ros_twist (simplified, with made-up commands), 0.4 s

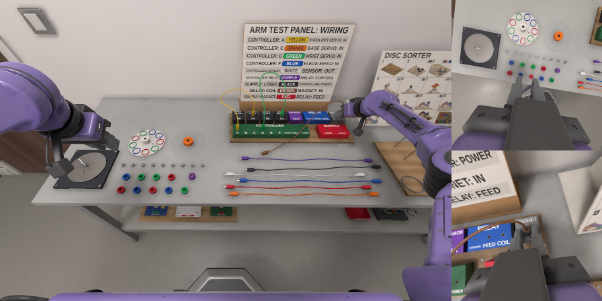R 748 -500 61, 65 0 -76, -1 -100 0, 21. L 421 291 245, 37 0 -93, 0 -100 0, 21. Head 0 52. Camera 125 0 595, 62 0 -78, 0 -100 0

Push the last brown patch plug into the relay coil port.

right_twist: {linear: {x: -0.078, y: 0.005, z: 0.083}, angular: {x: 0.01, y: 0.03, z: -0.02}}
right_gripper: {position: 0.021}
left_twist: {linear: {x: 0.000, y: 0.000, z: 0.000}, angular: {x: 0.00, y: 0.00, z: 0.00}}
left_gripper: {position: 0.021}
head: {pan: 0.00, tilt: 0.00}
